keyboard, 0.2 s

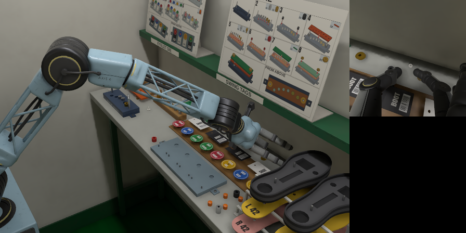R 277 735 1057, 49 72 49, 73 -4 -68, 28, tips 0 -27 176, 30 124 157, 0 24 178, -30 124 157. Base. Camera 783, 0 51 86, 100 1 0

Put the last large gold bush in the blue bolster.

> d18 f2 s20 k2 e1 j2
